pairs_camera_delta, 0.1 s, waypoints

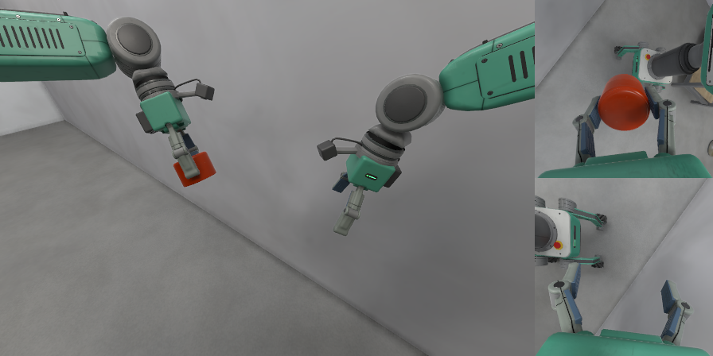R 144 62 407, -27 76 59, 25 -53 81, 110. L -139 -18 387, 38 90 22, 15 18 -97, 63. Base. Camera 1047, 0 -81 -59

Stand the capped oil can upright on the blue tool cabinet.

R: position x=+0 y=+11 z=+6 rotation rx=-3.9 ry=+10.6 rz=-13.1 grip=+1 | L: position x=-33 y=-4 z=+0 rotation rx=+11.5 ry=+3.4 rz=+12.8 grip=-3 | base forward=+0 left=+0 turn_left=+0.0
